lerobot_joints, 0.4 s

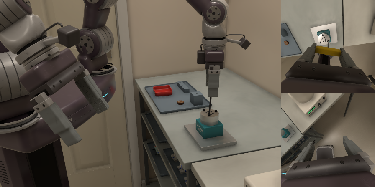R joints 27 -19 7 144 39 30 118, 322 -245 280, 47 11 -87, 8 -99 -8, 94. L joints 2 16 26 91 0 48 -166, 454 202 185, -2 0 -100, 27 -96 0, 75. Torso joints 697. Base. Camera 601 -594 503, -41 83 -38, 91 41 -7
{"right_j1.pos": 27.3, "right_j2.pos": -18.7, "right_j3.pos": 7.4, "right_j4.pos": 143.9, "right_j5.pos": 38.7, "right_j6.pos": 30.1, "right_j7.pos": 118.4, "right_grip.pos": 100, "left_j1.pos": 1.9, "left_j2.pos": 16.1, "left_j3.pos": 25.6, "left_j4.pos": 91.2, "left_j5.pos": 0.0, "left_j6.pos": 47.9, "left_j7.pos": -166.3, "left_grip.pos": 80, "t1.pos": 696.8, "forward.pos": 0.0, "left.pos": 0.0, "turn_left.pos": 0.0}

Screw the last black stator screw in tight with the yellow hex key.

{"right_j1.pos": 27.3, "right_j2.pos": -18.7, "right_j3.pos": 7.4, "right_j4.pos": 143.9, "right_j5.pos": 38.7, "right_j6.pos": 30.1, "right_j7.pos": 118.4, "right_grip.pos": 100, "left_j1.pos": 2.2, "left_j2.pos": 15.1, "left_j3.pos": 25.3, "left_j4.pos": 91.7, "left_j5.pos": -0.1, "left_j6.pos": 48.4, "left_j7.pos": -135.5, "left_grip.pos": 69, "t1.pos": 696.8, "forward.pos": -0.1, "left.pos": 0.0, "turn_left.pos": 0.0}
